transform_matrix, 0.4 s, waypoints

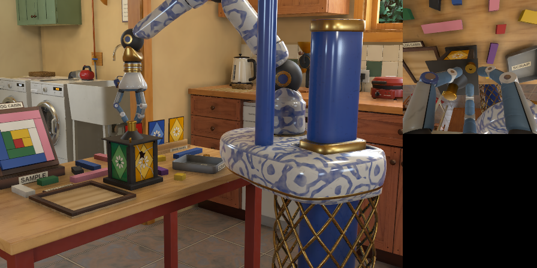R 345 383 195, -9 4 -99, -24 -97 -2, 34, tips 0 -25 146, 22 12 147, -22 12 146. Base. Camera -1143 913 441, 87 -46 -19, -46 -89 0
matrix: 0.967 -0.236 -0.092 0.345 -0.233 -0.971 0.044 0.383 -0.100 -0.021 -0.995 0.195; gripper: 0.034; thumb: 0.000 -0.025 0.146; index: 0.022 0.012 0.147; middle: -0.022 0.012 0.146
base: 0.000 0.000 0.000

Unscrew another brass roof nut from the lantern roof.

matrix: 0.839 -0.536 -0.090 0.346 -0.535 -0.844 0.041 0.382 -0.098 0.014 -0.995 0.163; gripper: 0.026; thumb: 0.000 -0.021 0.146; index: 0.018 0.010 0.147; middle: -0.019 0.010 0.146
